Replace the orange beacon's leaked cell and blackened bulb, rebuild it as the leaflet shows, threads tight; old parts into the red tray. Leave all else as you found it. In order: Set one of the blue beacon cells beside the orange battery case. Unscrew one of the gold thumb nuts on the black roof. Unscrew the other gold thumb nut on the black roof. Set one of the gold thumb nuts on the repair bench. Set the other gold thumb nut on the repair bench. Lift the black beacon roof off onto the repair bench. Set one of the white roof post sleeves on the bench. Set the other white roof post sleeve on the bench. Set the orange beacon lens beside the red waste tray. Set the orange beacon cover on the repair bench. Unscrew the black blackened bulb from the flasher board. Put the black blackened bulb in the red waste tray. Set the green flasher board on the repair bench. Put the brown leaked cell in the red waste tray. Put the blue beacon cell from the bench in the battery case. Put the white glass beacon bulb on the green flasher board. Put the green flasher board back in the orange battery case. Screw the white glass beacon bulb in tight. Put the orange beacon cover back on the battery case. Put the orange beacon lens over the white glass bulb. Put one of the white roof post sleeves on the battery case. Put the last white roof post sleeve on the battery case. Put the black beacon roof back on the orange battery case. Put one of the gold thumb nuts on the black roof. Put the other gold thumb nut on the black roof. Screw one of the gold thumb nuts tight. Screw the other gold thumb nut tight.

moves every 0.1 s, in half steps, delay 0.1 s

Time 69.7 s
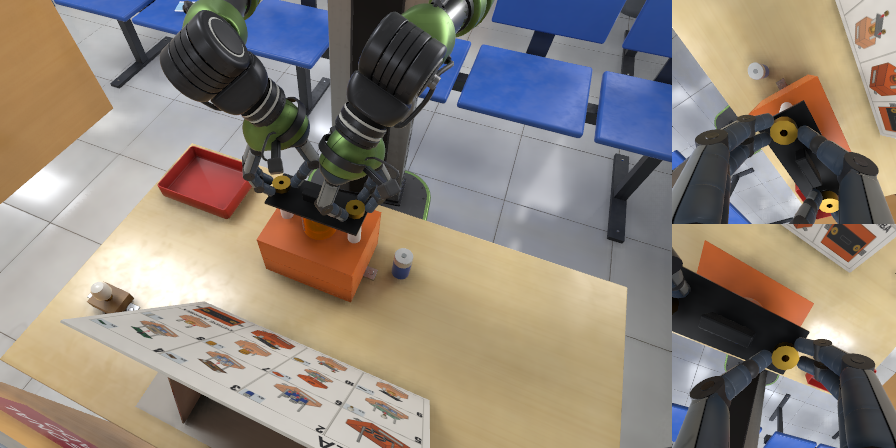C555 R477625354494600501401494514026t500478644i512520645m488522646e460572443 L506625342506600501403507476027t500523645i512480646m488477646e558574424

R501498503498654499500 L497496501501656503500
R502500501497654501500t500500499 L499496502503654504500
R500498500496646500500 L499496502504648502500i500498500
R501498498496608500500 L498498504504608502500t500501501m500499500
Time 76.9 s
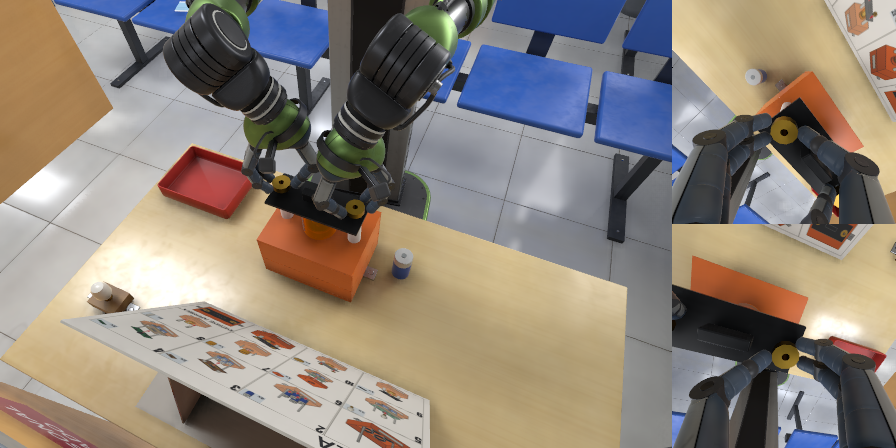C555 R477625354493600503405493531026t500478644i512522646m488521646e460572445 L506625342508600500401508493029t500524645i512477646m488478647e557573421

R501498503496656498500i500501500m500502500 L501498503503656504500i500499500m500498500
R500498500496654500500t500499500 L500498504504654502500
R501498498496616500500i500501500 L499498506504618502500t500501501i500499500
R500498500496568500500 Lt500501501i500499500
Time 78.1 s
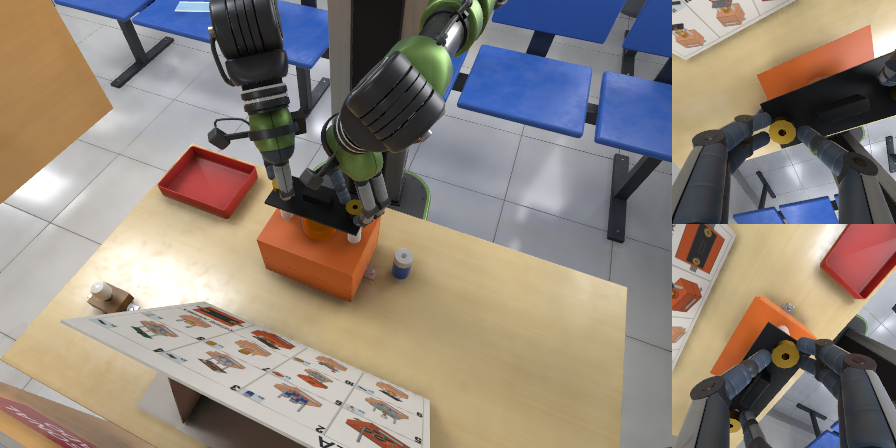C555 R477625354498600505470495595024t500479645i512521646m488520647e461574454 L506625342504600496437505577025t500522645i512479647m488480647e551569409

R501498503500482500500t500509497i500493498m500493498 L499500502498480499500t500488496i500509497m500509497
R500498504502438501500t500521491i500483494m500484494 L499500502498436499500t500478491i500517494m500517494
R500500504502394501500t500529485i500476490m500477490 L500498500498394499500t500475488i500520492m500520492
R501498503500362500500t500526486i500478491m500481491 L500498500499362502500t500477489i500519493m500518493
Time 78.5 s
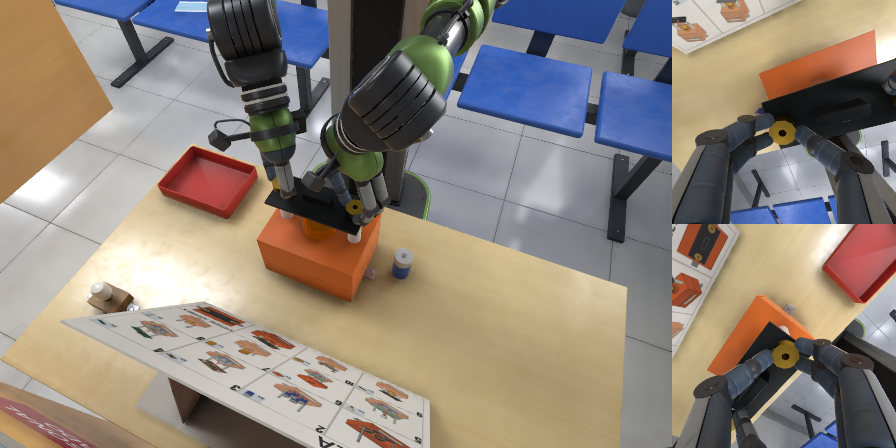C555 R477625354497600505454494589019t500481644i512519646m488516646e461574452 L506625342505600496424506564019t500519645i512482646m488483646e553571413

R501498503501348498500t500526488i500479492m500482493 L500498500499350502500
R500498504499344497500t500524489i500480492m500483493 L500498500497344501500t500479491i500517494m500516494
R500496504499342497500 L501496498497344501500i500516494m500515494
R500492504501342498500t500523489m500483493 L503494499497344501500t500480491
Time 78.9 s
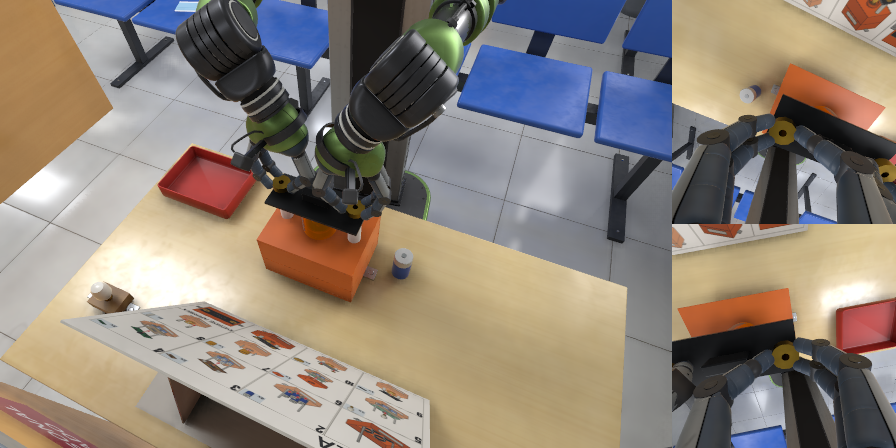C555 R477625355493600502404493527018t500482644i512518646m488516646e460572444 L506625342507600502401507488019t500519644i512482646m488484646e557573422

R501490503502360496500t500523490i500481493 L500490500496362503500t500481492m500514495
R501490503504406497500 L500492500496406503500i500515495
Rm500484494
R501496503503482499500t500522490
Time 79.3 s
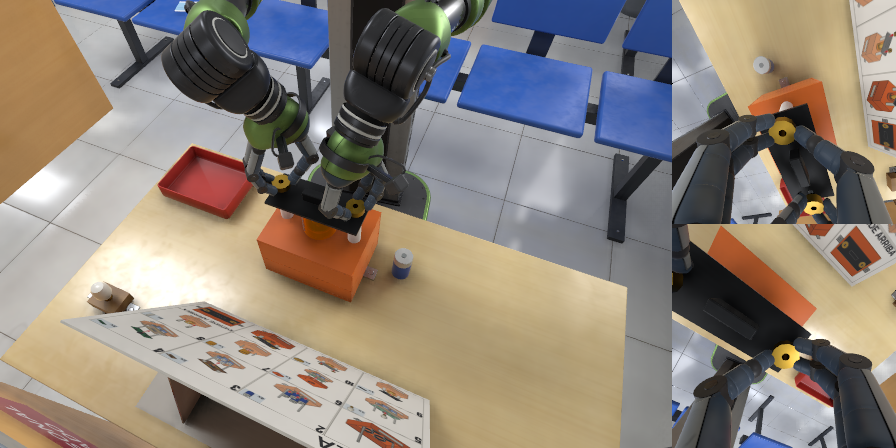C555 R477624355495600497410494456018t500482644i512519646m488516646e460569435 L506624342503600505434506425019t500519644i512482646m488483646e558574427

L499498502498496499500
Rt500521491 Lt500482493m500514495
Lt500483493
R501498503t500520492i500482493m500485494 L501496503i500515495m500513495
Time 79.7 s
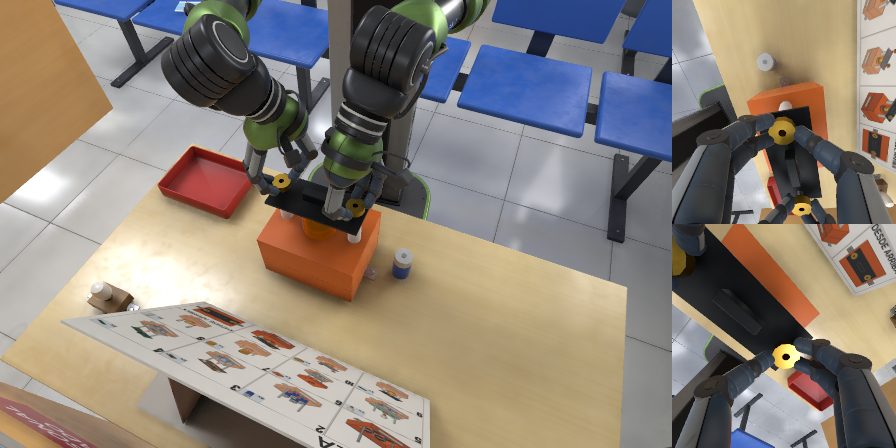C555 R477624355495600498411495454018t500482644i512519646m488516646e461569435 L506624342504600504435506424019t500519644i512482646m488483646e558574427

R500484518500512500500 L504482504500516500500
R497470537498526499500 L508466506502536501500
R493478572498552499500 L515466510503566504500
R489504606500578500500 L520476514504592506500
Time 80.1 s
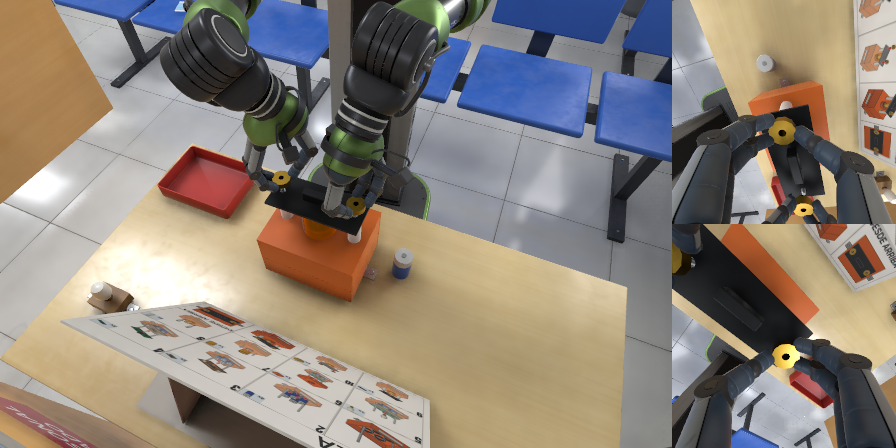C555 R477621358495600498408495461018t500482644i512519646m488516646e460571441 L507621342504600505427506432019t500519644i512482646m488483646e559574427

R488552617500586500500t500519492m500486494 L523490516503610508500
R490594609500580500500 L523496516503620508500
R491628589500564500500 L523500516492622507500
R493646572500554500500 L523502516482620509500
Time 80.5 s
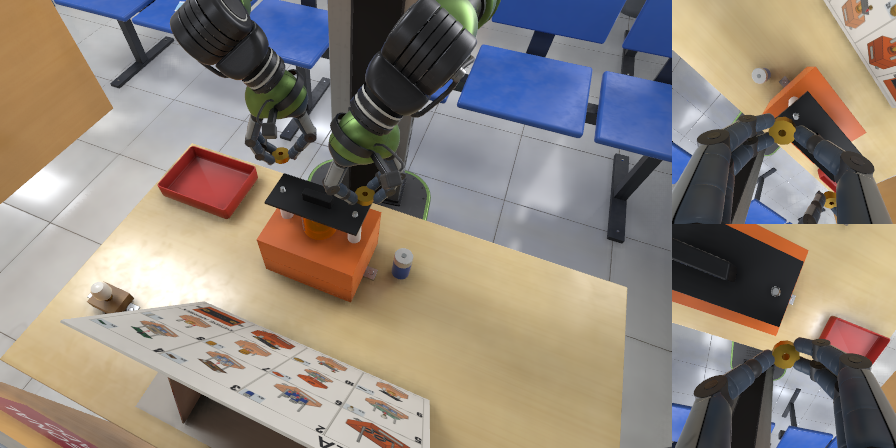C555 R475630375495600501400495505018t500482644i512519646m488516646e459575464 L510619345503600504401504485019t500519644i512482646m488483646e559574424

R493654559499544502500 L523504516470618510500
R495656549499536502500 L525502517463616506500
R496642538497524501500 L526502520457616501500
R497620528497516501500 L525502522455614495500
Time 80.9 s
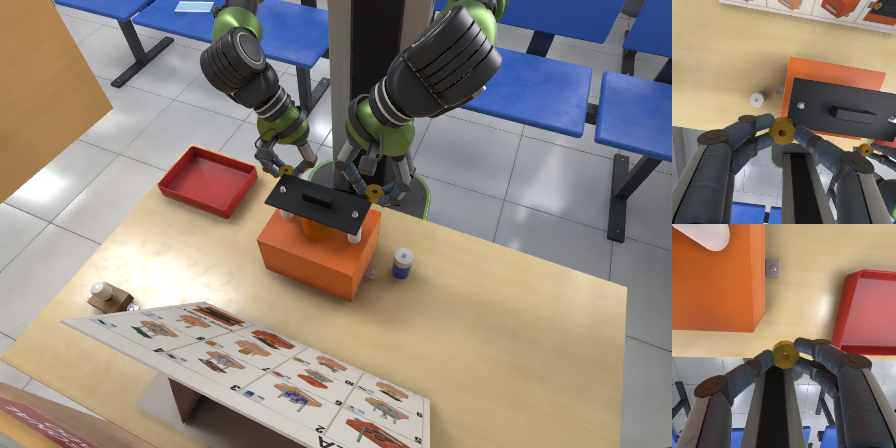C555 R474658385495600503405494531018t500482644i512519646m488516646e459575471 L515620347495599484417505555019t500519644i512482646m488483646e561574427

R497584514 L523504521452612489500
R499548506 L523504521450610484500
L524504519450610479500
L524502519450610475500
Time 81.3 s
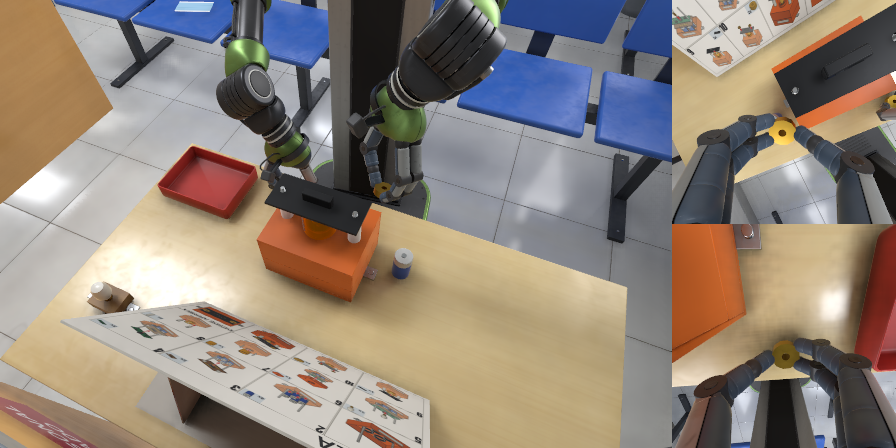C555 R474668387494600502406494534018t500482644i512519646m488516646e459575470 L518621349487593465458527587019t500519644i512482646m488483646e563575435

L524502519454610468500
L526504520459610461500
L524506519469610455500
L525512517478610451500
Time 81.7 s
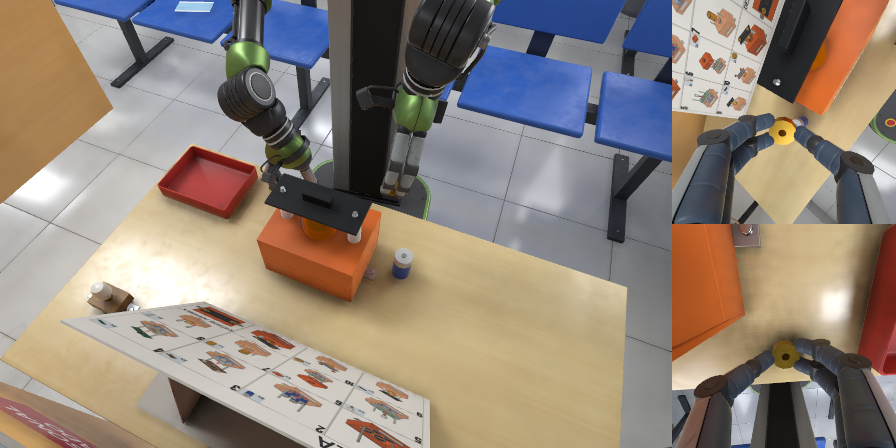C555 R474669387494600502406494534018t500482644i512519646m488516646e459575470 L522621351477585453520551584019t500519644i512482646m488483646e566575442

L523522516490610448500
L524534514501610445500
L523546512510610445500
L523554512516610446500
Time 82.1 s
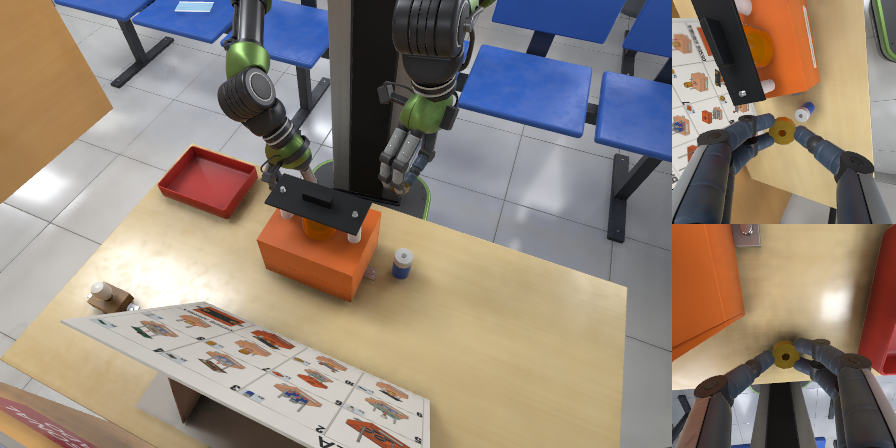C555 R474669387494600502406494534018t500482644i512519646m488516646e459575470 L526626354476591466581538544019t500519644i512482646m488483646e566575441

L522562514521610450500
L522566514523612455500
L522582514526610462500t500484494i500515494
L521598513528608467500
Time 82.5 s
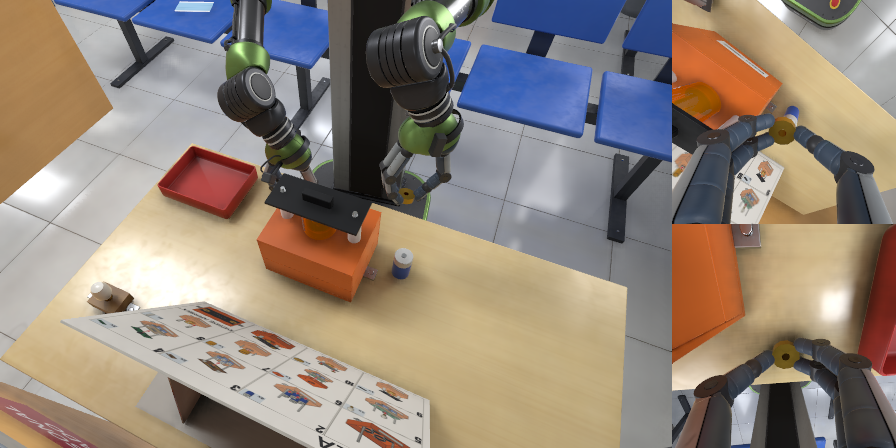C555 R474669386494600502406494534018t500482644i512519646m488516646e459575470 L530638356487599490599512489019t500519644i512482646m488483646e564575438

L519618512521596477500
L517634511511580488500
L513632509504556497500
L509614509500534500500
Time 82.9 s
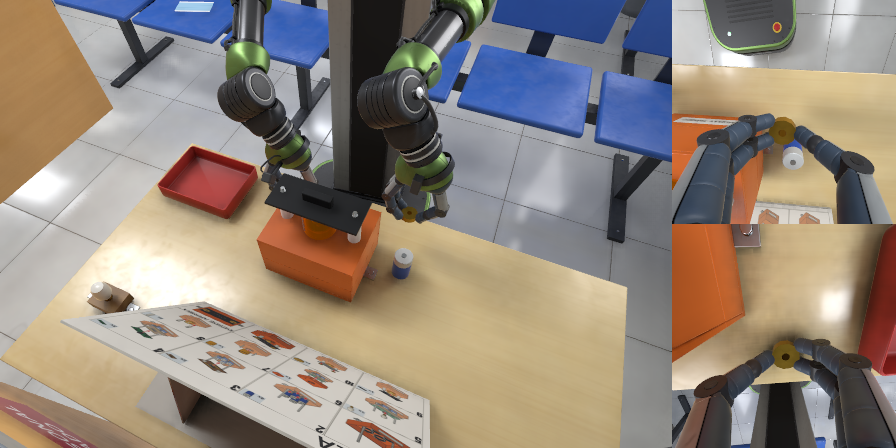C555 R474669386494600502406494534018t500482644i512519646m488516646e459575470 L533655357496600504585505448019t500519644i512482646m488483646e563575436

L504578506
L500546504497506501500
hold
hold
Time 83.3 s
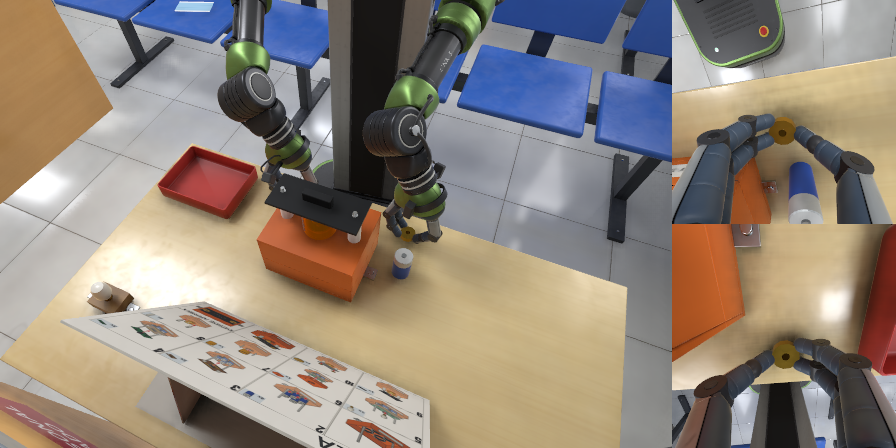C555 R474669387494600502406494534018t500482644i512519646m488516646e459575470 L533669358496600504579505439019t500519644i512482646m488483646e562575434

hold
hold
Rt500511496i500489496m500491497 Lt500490497i500509497m500508498
Rt500502500i500498500m500498500 Lt500498500i500502500m500501500
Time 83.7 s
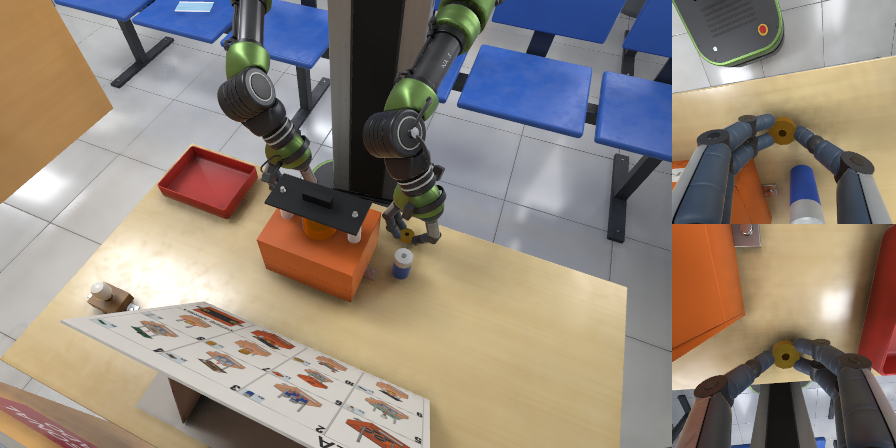C555 R474669387494600502406494534018t500482644i512519646m488516646e459575470 L533669358496600503579505439019t500519644i512482646m488483646e562575434

Rt500499500i500501500m500501500 Lt500501500i500499500m500499500
Rt500498500i500502500m500502500 Lt500502500i500497500m500497500
Rt500497500i500503500m500504500 L502500501t500503500i500496500m500496500
Rt500497500i500504500m500504500 Lt500504500i500495500m500493500
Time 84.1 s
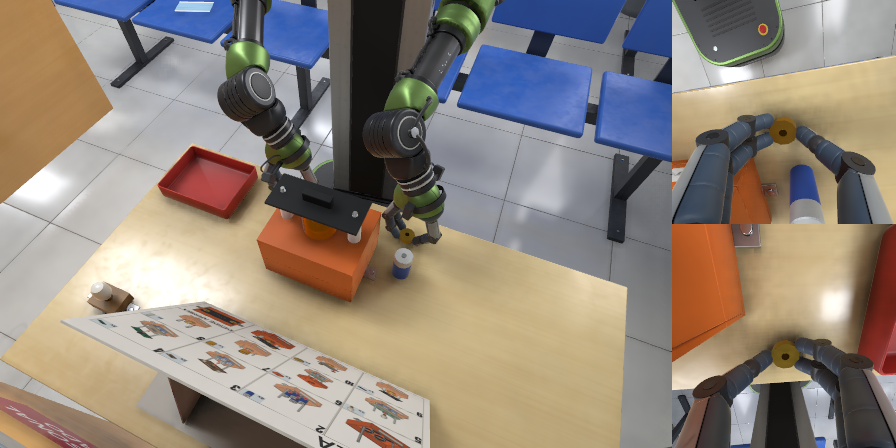C555 R474669387494600502406494534023t500479645i512521647m488518646e459575470 L533669358496600503579505439024t500522645i512480646m488481647e562575434

Rt500497500m500504500 Lt500505500
Rt500497500m500502500 Lt500503500i500497500
hold
Lt500501500
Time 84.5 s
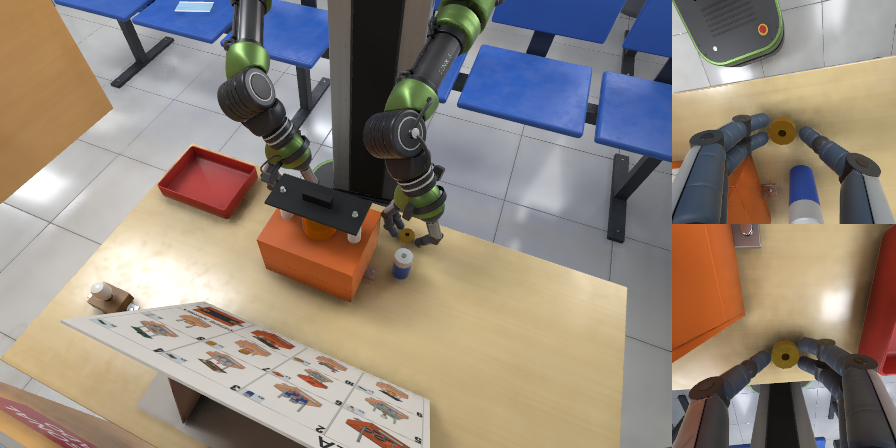C555 R474669387494600502406494534030t500476644i512525647m488522646e459575470 L533669358496600503579505439034t500526645i512475647m488475647e562575434

hold
Rt500499500
Rt500499500 L499488502
Rt500499499 L499460502
L497426501500504500500
Rt500501500m500502500 L491392500500510500500
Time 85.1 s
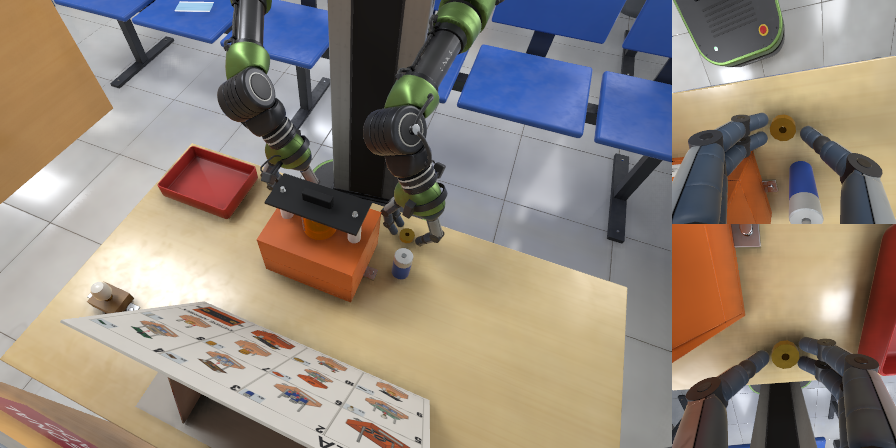C555 R474669386494600502406494534031t500475644i512525647m488522646e459575470 L533662358496600503578505438035t500527645i512475647m488475647e563575436

Rt500500501 L481370497500518500500
Rt500499501m500503500 L471358496500528500500
Rt500498501i500501500 L457356492500538500500
L443358489500552500500
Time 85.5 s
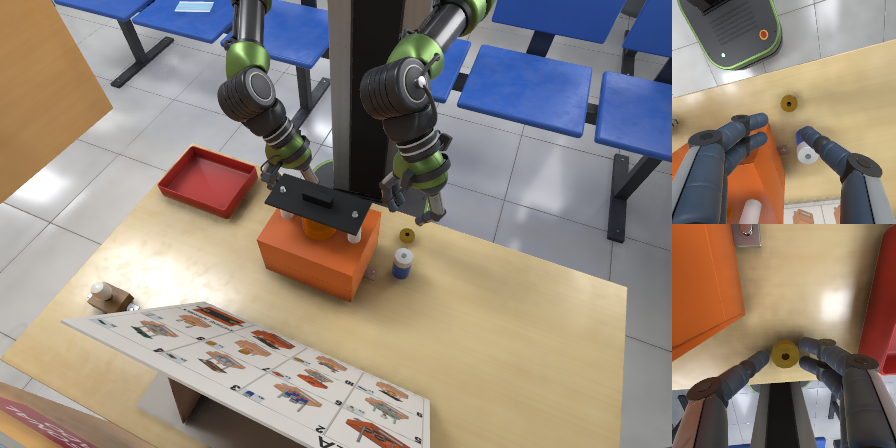C555 R474669387494600502406494534033t500475645i512525647m488525646e459575470 L529642357496600503570505429035t500527645i512475647m488475647e565575440

L425366484498568499500
Rt500498501 L405382479498584499500
L391402476498598499500
L379428473500608500500
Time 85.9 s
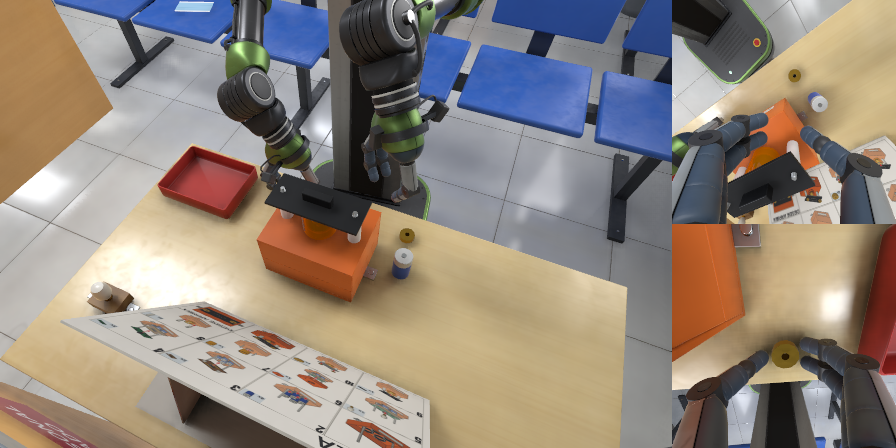C555 R474669387494600502406494534034t500474645i512526647m488525646e459575470 L515623354499600504534504406035t500527645i512475647m488475647e563575436

L377454474500612500500
L379482473502610501500
L397508477502594501500
Rt500498501 L432538484501562503500
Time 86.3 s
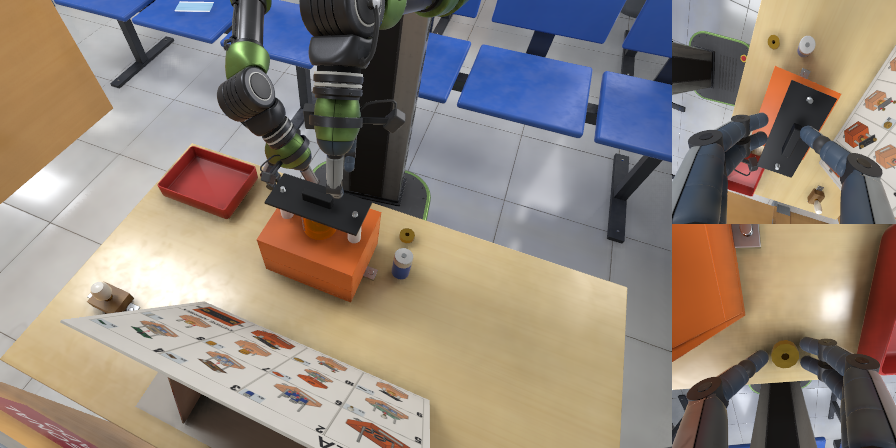C555 R474669387494600502406494534034t500474645i512526647m488525646e459575470 L494618349503600505470505405035t500527645i512475647m488475647e555574428

L465554494499532502500
L489548499
L499528502499504502500
hold
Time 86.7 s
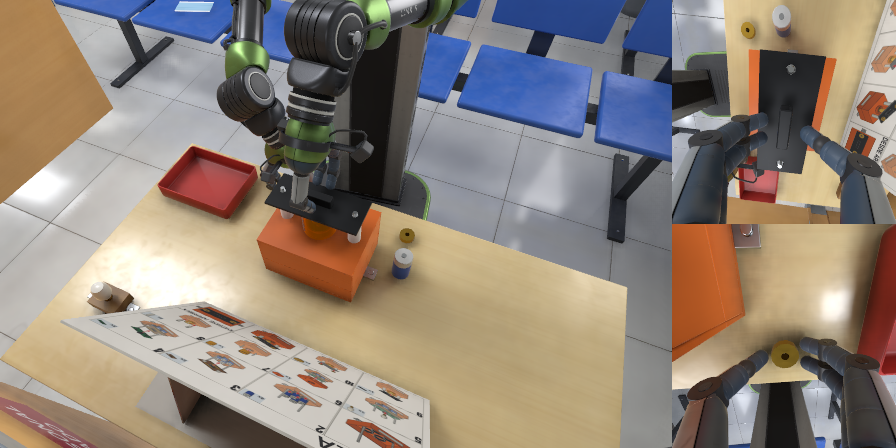C555 R474668387494600502406494534034t500474646i512526647m488525646e459575470 L492625348503600504461505408035t500527645i512475647m488475647e554574427

hold
hold
hold
L499500502t500494500i500507500m500507500
Lt500489500i500512500m500512500
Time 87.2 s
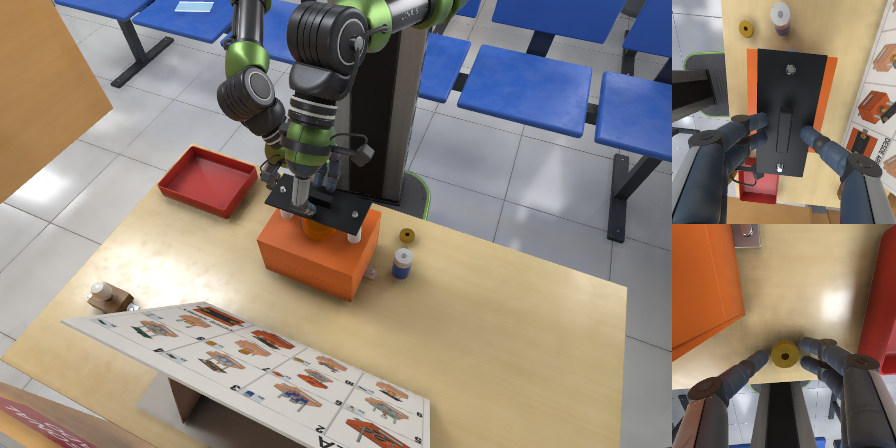C555 R474668387495600502406494534034t500474646i512526647m488525646e459575470 L492626348502600504461505408033t500526645i512475647m488476647e554574427

L499500502500502500500t500489500i500512500m500512500
Lt500492500i500504500m500504500
Lt500491496i500508497m500508497
Lt500478489i500518492m500518492
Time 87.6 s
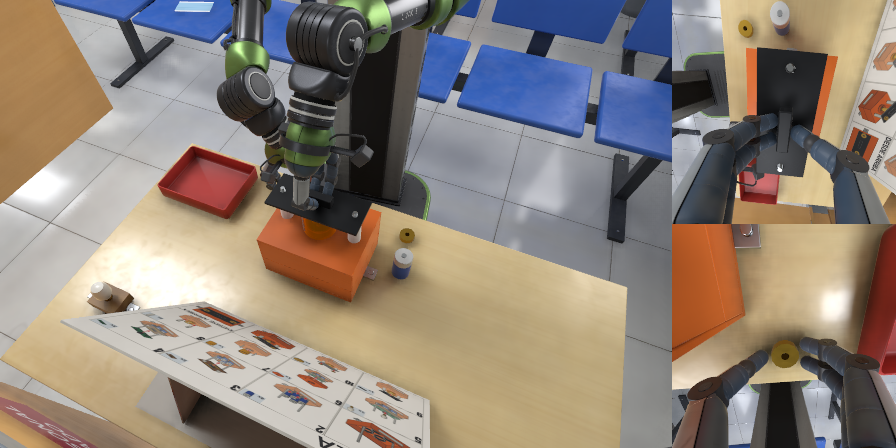C555 R474668387495600502406494534034t500474646i512526647m488525646e459575470 L491626348502600504460505408012t500515645i512485646m488485646e554574427

Lt500468480i500528486m500528486
Lt500467479i500529485m500529485
Li500529484m500529484
R502496501t500497500 L502494501t500468479
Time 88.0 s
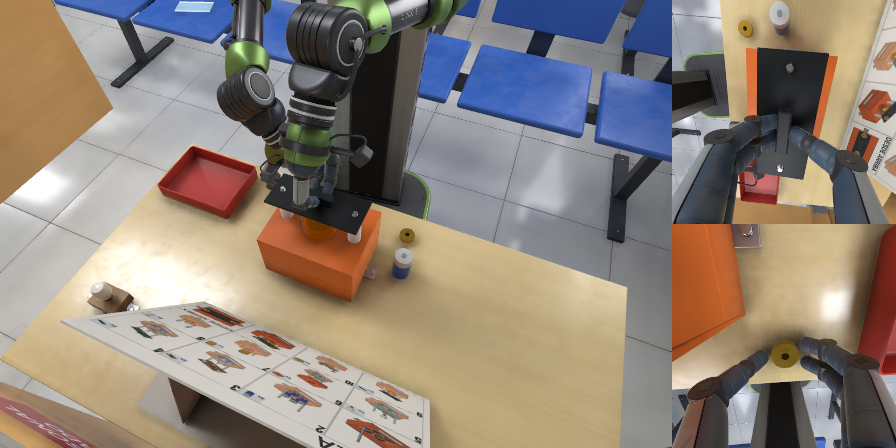C555 R474668387494600502406494534034t500474646i512526647m488525646e459575470 L491626348502600504460505408007t500512643i512488645m488488645e554574427

R500472500 L502466501
R501440498500498500500t500498500 L510438498500496500500
R502402487500490500500t500501500 L543432486500486500500
R505378478500482500500 L585446474500472500500
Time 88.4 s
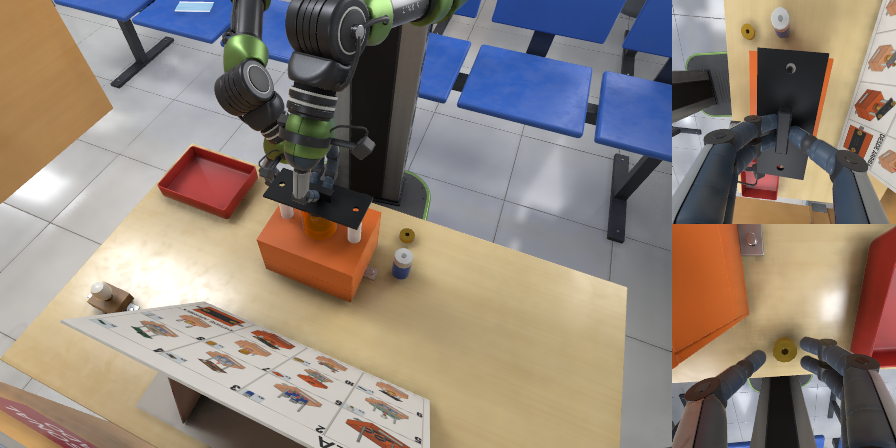C555 R474661386495600502406494533036t500472646i512526647m488525646e459575472 L493619348502600504462505408007t500512643i512488645m488488645e554574427

R506362461500472500500 L625474460500460500500
R506360447501462503500t500501500 L648494451498452499500
R508364430501450503500 L659510446498448499500
R511370416501440503500 L660518444498446499500
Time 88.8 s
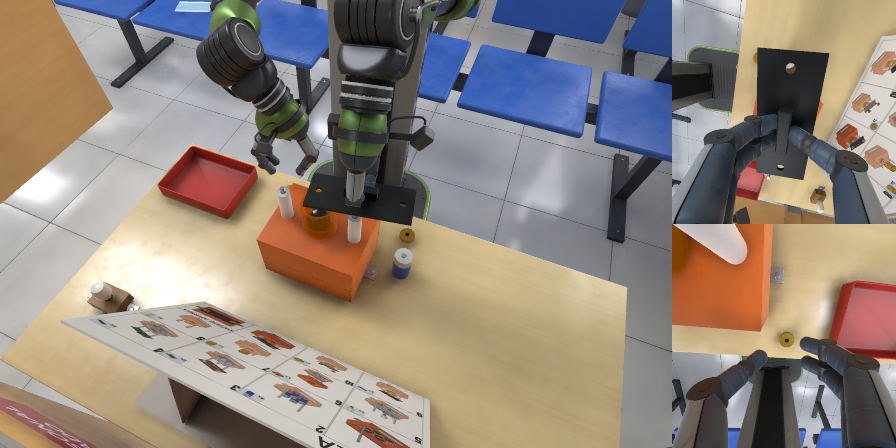C555 R475639378494600500401494514035t500473646i512526647m488525646e459575467 L514616340500600505485505401007t500512643i512488645m488488645e559574429

R512382401501430503500 L658532445498448499500
R512402392501424503500 L653548450498450499500
R512452401503430504500 L648566451498452499500
R509504420503442504500 L642578453499452497500
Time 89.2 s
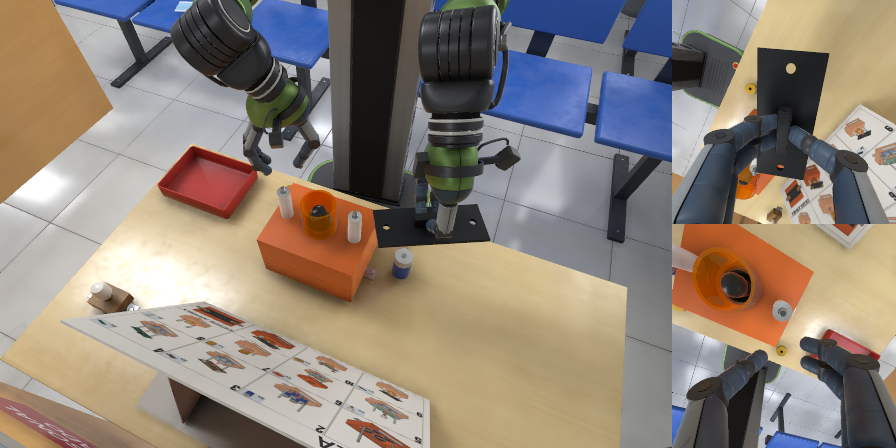C555 R477623361492600497404492475035t500473646i512526647m488525646e460572445 L539623331499600504514504401007t500512643i512488645m488488645e562575429

R507552450502462501500 L640586454499454497500
R503578477 L637588455499454497500
R501588494 L637590455498454499500
R499582502 L634588456498454499500
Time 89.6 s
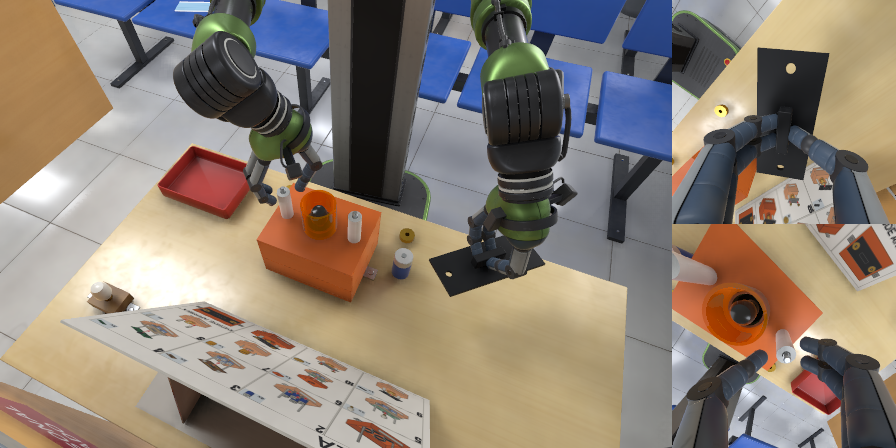C555 R478635355493600497409492459035t500473646i512526647m488525646e461569436 L564639323498600504542505409007t500512643i512488645m488488645e564574423

R499560502 L635590454498456499500
R499534502 L635590454499456497500
R499514502 L635590454501456498500
L630588456501456498500
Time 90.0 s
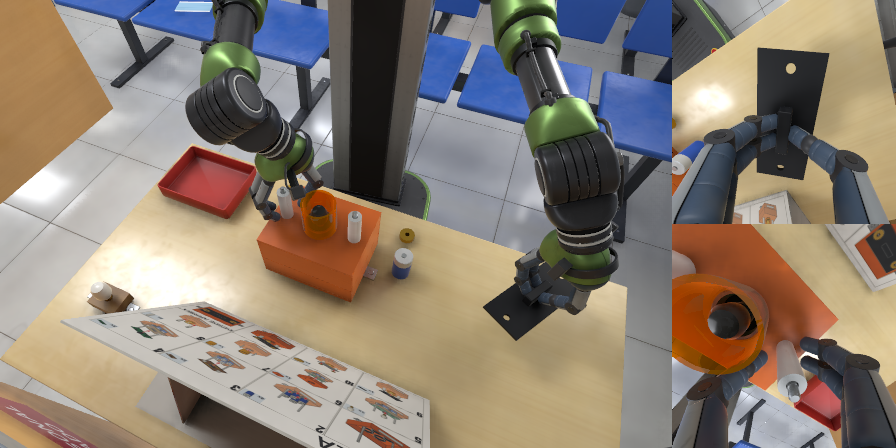C555 R478641355493600497409492459035t500473646i512526647m488525646e461569434 L583652316497600504561505421007t500512643i512488645m488488645e568571410

L603586465498466499500t500469481i500530484m500530484
L570580477498476499500
L536558491
L514532498
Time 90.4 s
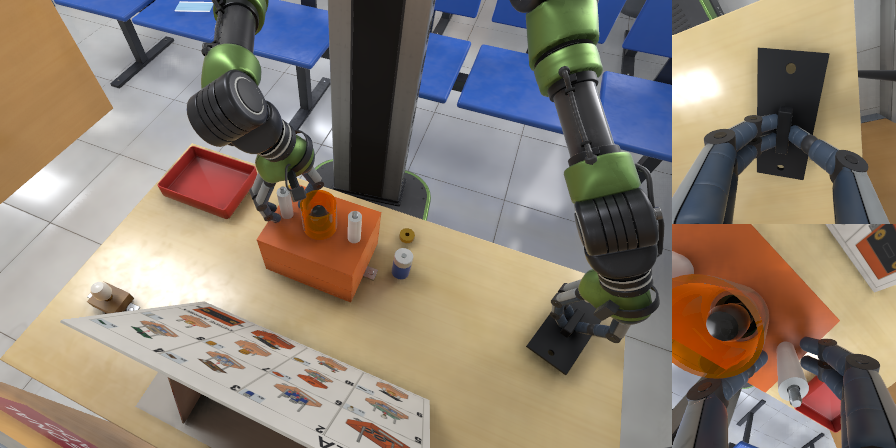C555 R478641355492600497409492459035t500473646i512526647m488525646e461569435 L598666311496600504573506432007t500512643i512488646m488488646e574563393

hold
hold
hold
L498500504
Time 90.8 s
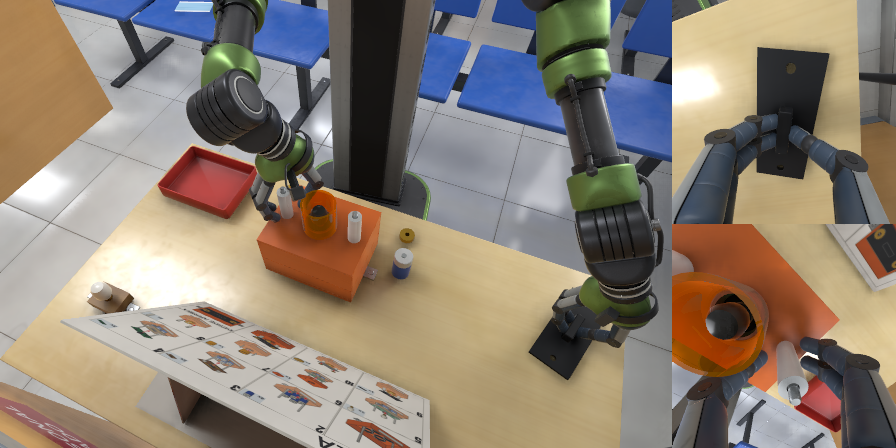C555 R478641355493600497409492459035t500473646i512526647m488525646e461569435 L598667311496600503573505432007t500512643i512488646m488488646e574561391

hold
hold
Rt500509500i500491500m500492500 Lt500483492i500516493m500516493
Rt500512500i500488500m500489500 Lt500499500i500500501m500500501
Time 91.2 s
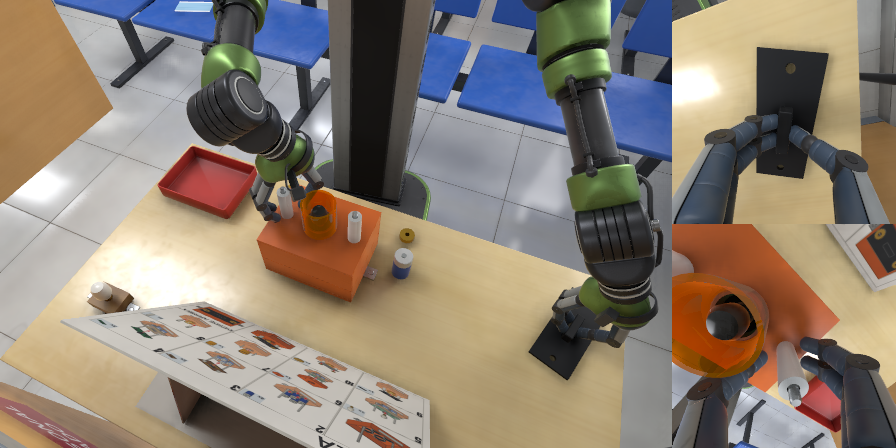C555 R478641355493600497409492459033t500475646i512525647m488524646e461569435 L598667311496600504573505432007t500512643i512488646m488488646e574561391

Rt500511500i500488500m500489500 Lt500501500i500499500m500499500
Rt500510496i500492497m500493498 L498492504t500502499i500497500m500497500
Rt500501500i500497500m500500501 L496468503t500503499i500496499m500496499
Rt500508497i500494498m500494498 L488436505500504500500t500508500i500490500m500490500
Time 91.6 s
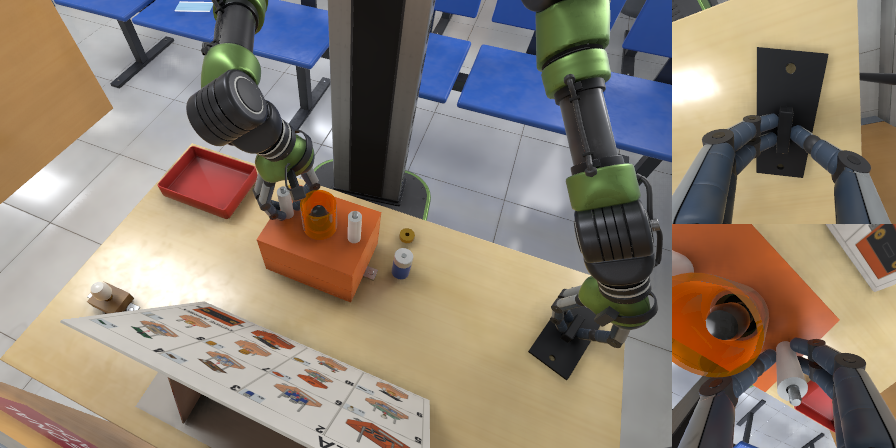C555 R478641355493600497409492459014t500484645i512515646m488516646e461569435 L598667311496600504573505432013t500516643i512485646m488485646e574562392

R496498503t500517493i500487495m500487495 L453416519500516500500t500511501i500490500m500490500
R496494503t500525487i500480491m500480491 L411412534500532500500t500508502i500492501m500492501
R496468503t500518491i500486494m500484493 L376418545501544498500
R498440504t500516493i500488495m500485494 L358424549501550498500
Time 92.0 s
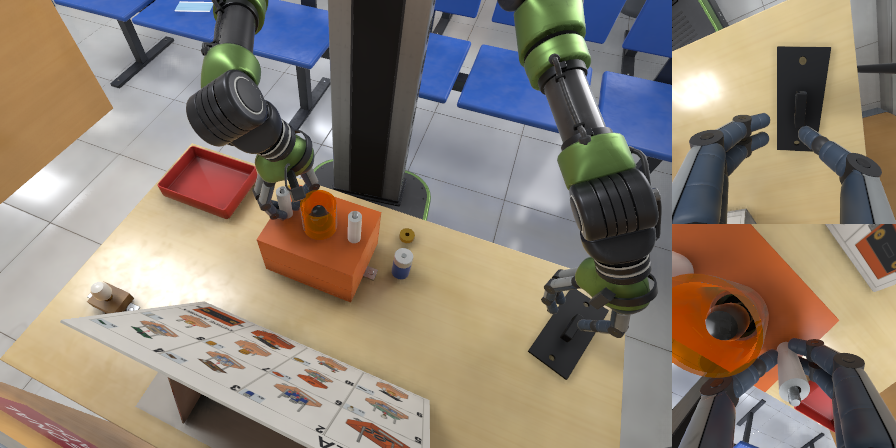C555 R477639355493600497409492459010t500487644i512513646m488515646e461569435 L585652315498600504561504421033t500525645i512475646m488475646e569570408

R499412502i500487495 L350430552502552501500
R499396502499500502500t500517492i500486494m500485494 L348432553502554501500t500501500
R499388502496502500500t500520490i500484493m500483493 L349434554502554501500
R494392499493508501500t500522489i500483493m500481492 L349434554502556501500
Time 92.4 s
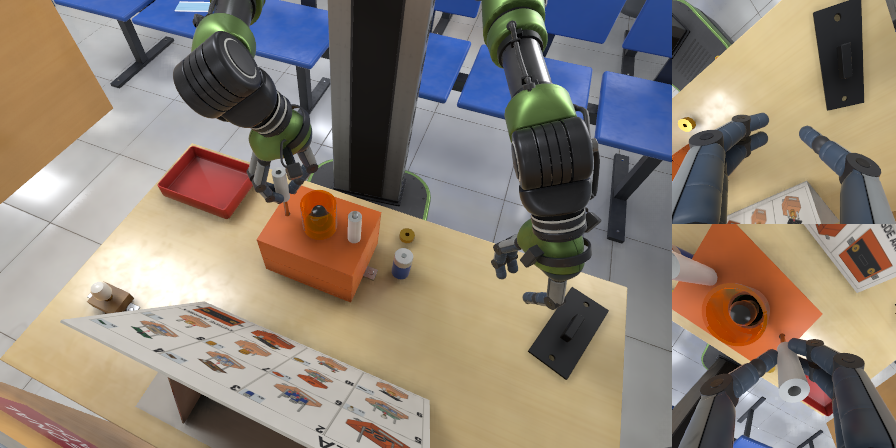C555 R478623355492600495409491460010t500487644i512513646m488515646e461570436 L561641323500600505535505407034t500526645i512475647m488475647e564573421

R474428485496536498500t500521489 L350434552502556501500
R453474469504570497500 L349432551504554502500
R436526454506598496500 L348434553504554502500
R426564447504612496500 L348434553504554502500
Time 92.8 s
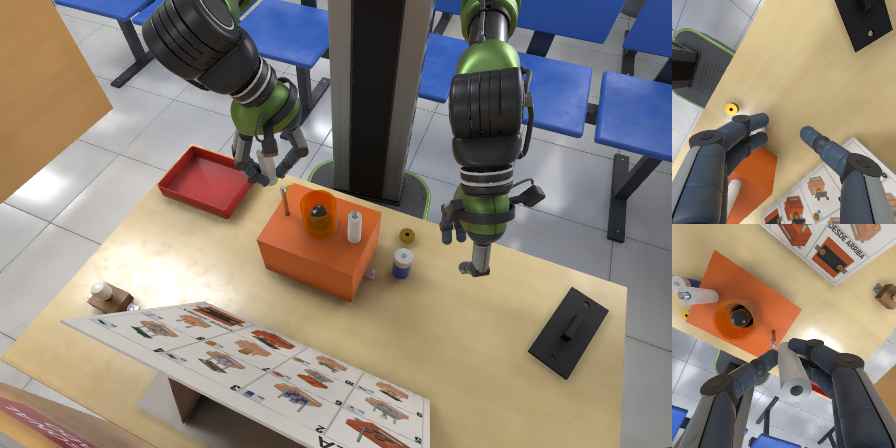C555 R472618351492600498401492489009t500487644i512513646m488515646e459569436 L540632330501600506509505401034t500526645i512475647m488475647e562574428

R424594446501616498500 L348436553505554503500
R426612447500614500500i500482492 L350440552505554503500
R436628454499602502500 L362468547505550503500
R446640461498584504500m500480491 L382506543504542502500
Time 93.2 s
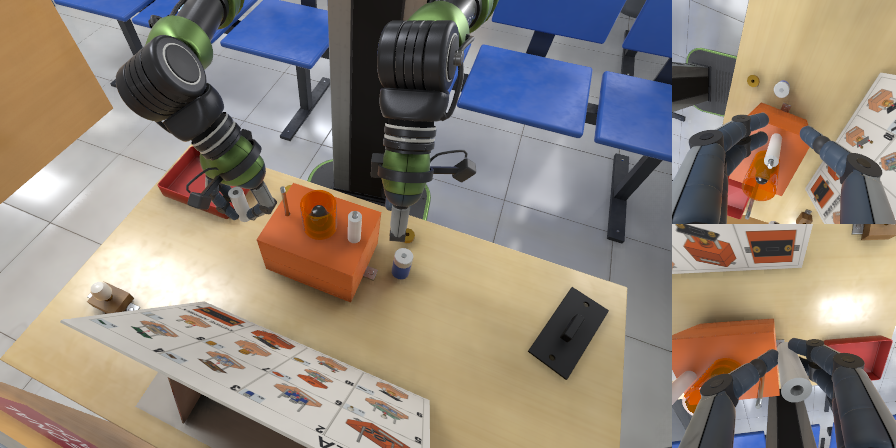C555 R459637341494600506416492554009t500487644i512513646m488515646e456568433 L514623339503600507477508403034t500526645i512475647m488475647e559574427

R458650472498564504500 L420548529503528504500
R468650479496548503500 L456578516501516503500
R479634487496532503500 L486592506
R488608496496518503500 L496590503
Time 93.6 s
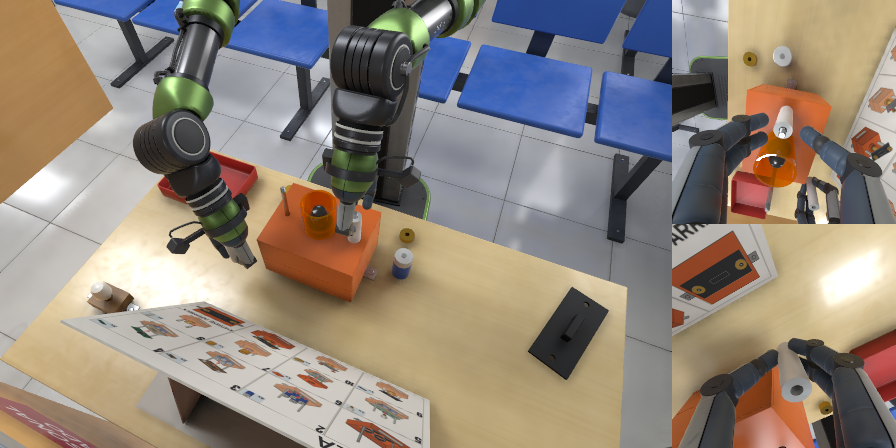C555 R454658337495600507433491574009t500487644i512513646m488515646e454564424 L506633342503600508468509406034t500526645i512475647m488475647e557574426

R495570502 L501566503
R498538504499504502500 L501538503
hold
hold
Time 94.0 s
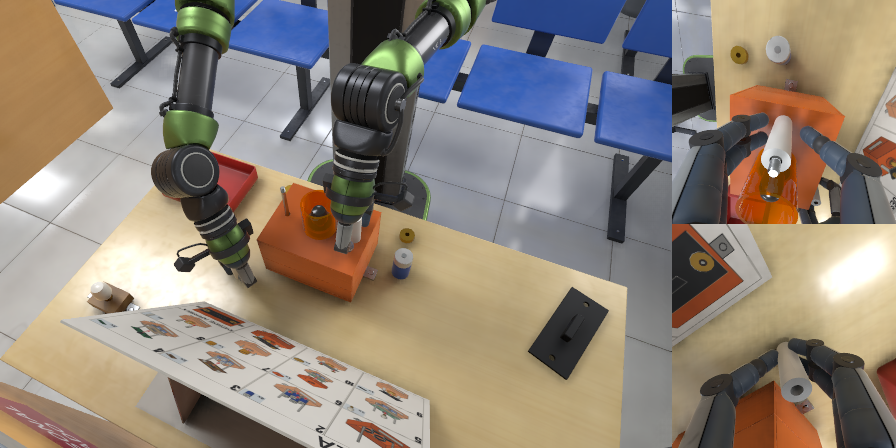C555 R453668337495600507436491576009t500487644i512513646m488515646e453559416 L506641342503600508467508406034t500526645i512475647m488475647e557574426

hold
hold
hold
hold
Rt500516493i500486494m500484493 L502498501t500497500i500504500m500504500
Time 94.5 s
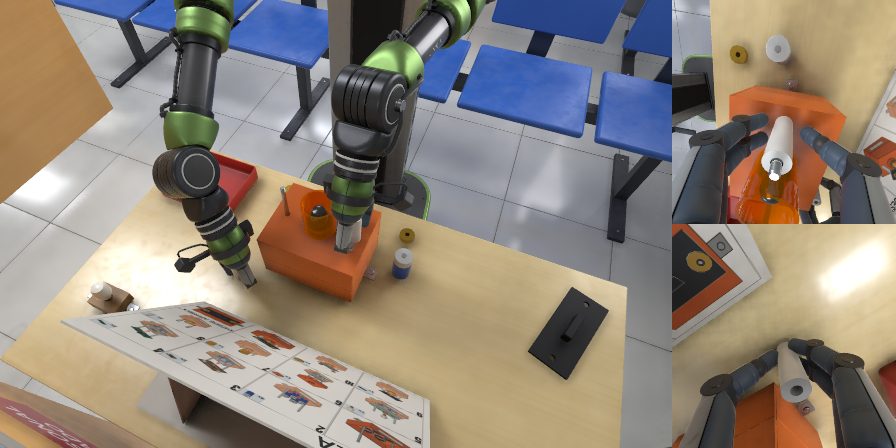C555 R453668337494600507436491576009t500487644i512513646m488515646e453558415 L506642342503600508467508406034t500526645i512475647m488475647e557574426

Rt500505498i500495498m500495498 Lt500489500i500512500m500512500
Rt500499500i500501500m500501500
Rt500498500i500502500m500502500 Lt500497499i500503499m500503499
Rt500497500i500503500m500503500 Lt500485494i500513495m500513495
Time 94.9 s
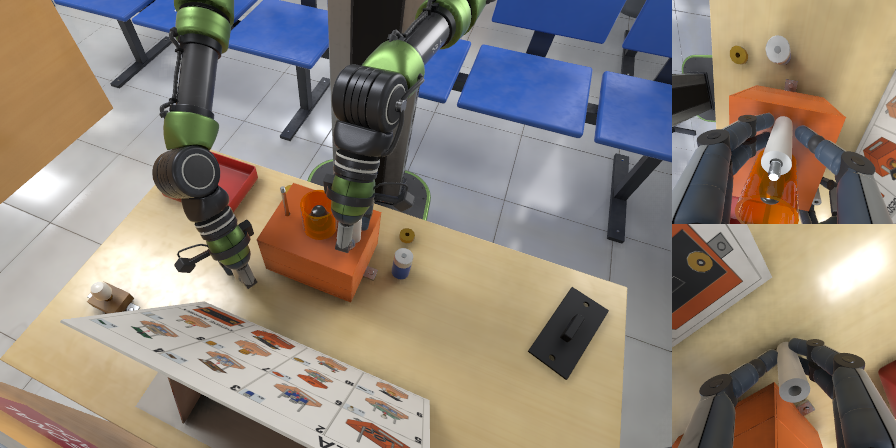C555 R453668337494600507436491576013t500485644i512514646m488516646e453558415 L506641342503600508467508406016t500518645i512484647m488484647e557574426

R501494503t500497500i500504500m500504500 Lt500473486i500521490m500521490
R504470504498496499500t500486500i500515500m500513500 Lt500466479i500528486m500528486
R511438505498492499500t500478501i500522500m500521500 L501494503t500468479i500528485m500527486
R522400509498484499500t500474501i500526500m500524500 L501470503t500469481
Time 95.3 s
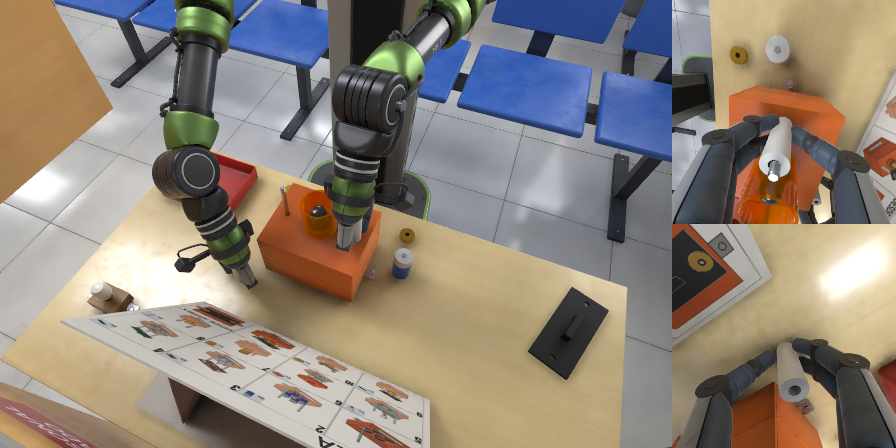C555 R454666337495600507435492576028t500477644i512522646m488524646e453562420 L506642341503600508467508406009t500513643i512487645m488488645e557574426

R533374514498476499500i500518500m500517500 L501440503t500470482
R545360518499468497500 L501412503m500526487
R552356522501460498500t500496500 L501398503
R563358523502452496500 L501390503
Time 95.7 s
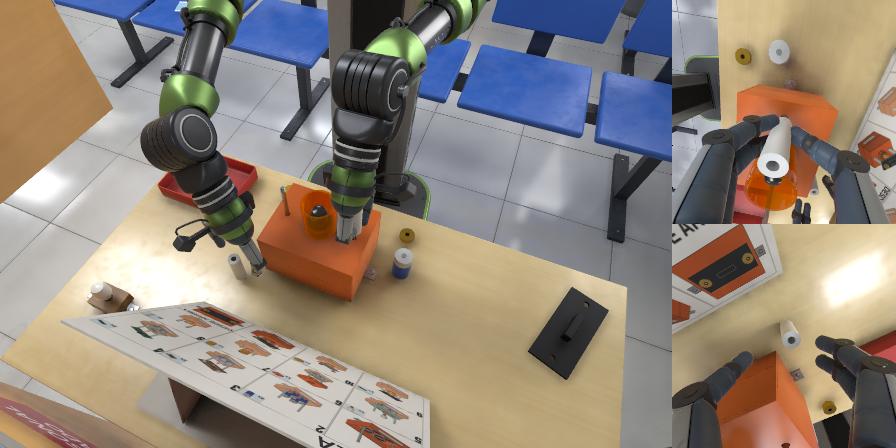C555 R460644339495600504424493564071t500455645i512544646m488544646e456568432 L506630341503600508467508406008t500513642i512487645m488488645e557574427

R575366524502444496500 L508398502500498500500
R595388530500430496500 L535440502500488500500t500471483i500528486
R614412535498414495500 L568494503500478500500
R626444539498404495500 L593552502501470498500
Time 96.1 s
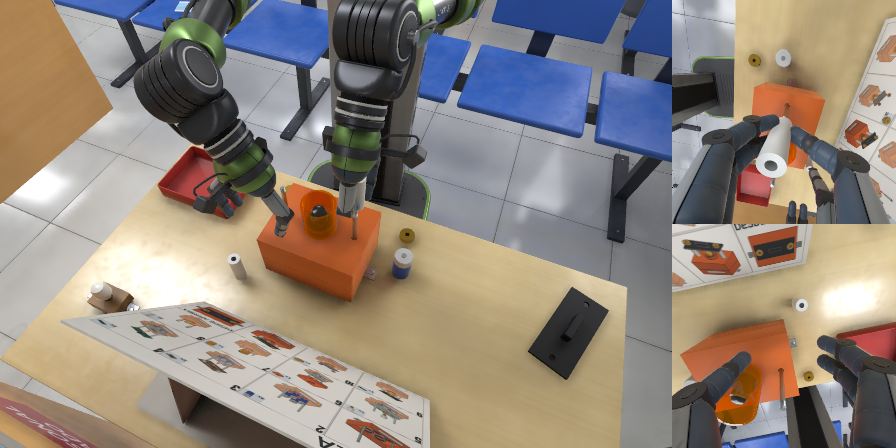C555 R471626343495600503408495539072t500455645i512544646m488544646e459569435 L509618342502600507470508405008t500513642i512487645m488488645e558574428

R626474539498404495500 L602586502500468500500
R599518530500426496500 L604608503500468500500t500472484i500527486m500525487
R562556520500454496500 L602616502500468500500
R529578510501478498500 L599620503500468500500
